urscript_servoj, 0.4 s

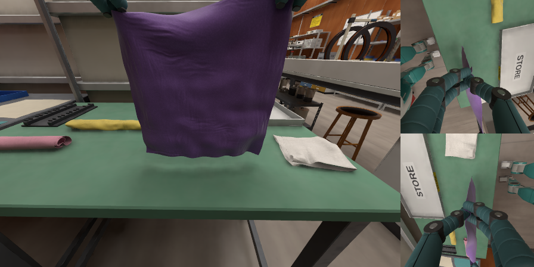R joints 96 57 -52 106 100 -100 -107, 435 -113 276, 14 14 -98, -99 2 -14, 0, tips 0 -3 146, 12 1 147, -12 5 148. L joints 101 60 -61 106 -76 93 57, 432 108 270, 12 -14 -98, 96 -24 15, 0, tips 0 2 145, 12 -2 148, -12 -2 147. Torso joints 484. Base. Head 0 29. Camera 199 0 207, 88 0 -48, 0 -100 0
servoj([1.6686, 0.9963, -0.9075, 1.8495, 1.7475, -1.7376, -1.8684]) # right
rq_move(255) # right
set_thumb([0.000, -0.003, 0.146]) # right
set_index([0.012, 0.001, 0.147]) # right
set_middle([-0.012, 0.005, 0.148]) # right
servoj([1.7652, 1.0409, -1.0677, 1.8531, -1.3197, 1.6249, 0.9945]) # left
rq_move(255) # left
set_thumb([0.000, 0.002, 0.145]) # left
set_index([0.012, -0.002, 0.148]) # left
set_middle([-0.012, -0.002, 0.147]) # left
set_torso([0.484])
set_base([0.000, 0.000, 0.0000])
set_head([-0.0012, 0.4986])

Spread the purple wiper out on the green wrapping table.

servoj([1.6376, 0.9807, -0.9297, 1.8225, 1.6685, -1.6969, -1.9078]) # right
set_thumb([0.000, 0.012, 0.138]) # right
set_index([0.012, -0.010, 0.142]) # right
set_middle([-0.012, -0.007, 0.142]) # right
servoj([1.7365, 1.0217, -1.0915, 1.8245, -1.3987, 1.5835, 0.9677]) # left
set_thumb([0.000, -0.009, 0.139]) # left
set_index([0.012, 0.009, 0.142]) # left
set_middle([-0.012, 0.008, 0.142]) # left
set_base([0.000, 0.000, 0.0001])
set_head([-0.0004, 0.4957])
